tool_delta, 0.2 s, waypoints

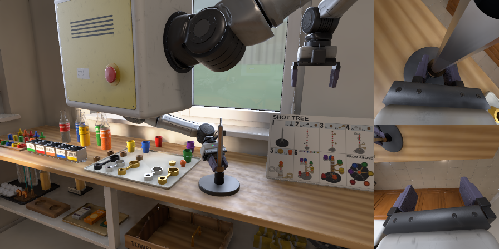R 374 56 754, 0 100 0, 96 0 -28, 94. L 130 404 950, 28 57 -78, -94 0 -34, 35. Base. Camera 1294, 0 23 97, 100 0 0

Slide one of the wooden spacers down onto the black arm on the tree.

R500500500 L497500502500500500512 B500500500
